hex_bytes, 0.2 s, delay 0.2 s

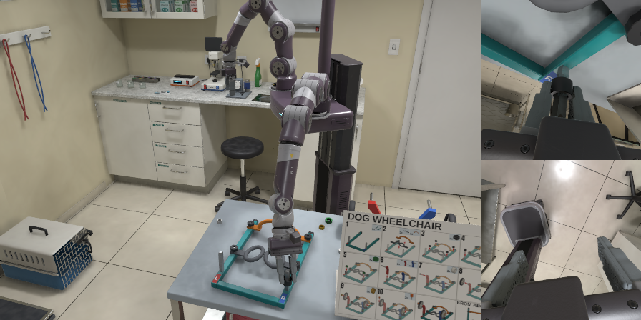R -65 563 1968, 0 100 0, -22 0 97, 94. L 121 832 879, 6 87 -49, 99 0 12, 26. Base. Camera 898, -1 44 90, 100 2 0

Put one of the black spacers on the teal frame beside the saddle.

8008008008008008000008217FE8358008008008CB800800800
